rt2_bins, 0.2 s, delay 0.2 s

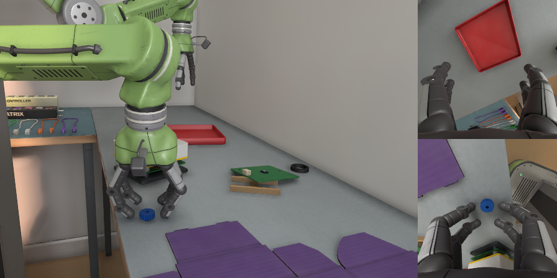R 423 -81 18, -7 19 -98, -95 -31 0, 40, tips 18 -28 146, 18 28 146, -18 21 146, -18 -21 146. L 298 445 170, 0 0 -100, 0 -100 0, 126, tips 18 74 147, 18 -74 147, -18 -74 147, -18 74 147. Base. Camera 632 -545 270, -22 94 -26, 97 24 4

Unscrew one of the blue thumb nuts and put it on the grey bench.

0 128 128 152 128 128 126 179 128 131 128 128 125 128 128 128 128 128 128 128 128 128 128 128 128 128 0 128 128 128 128 128 128 128 128 128 128 128 128 128 128 128
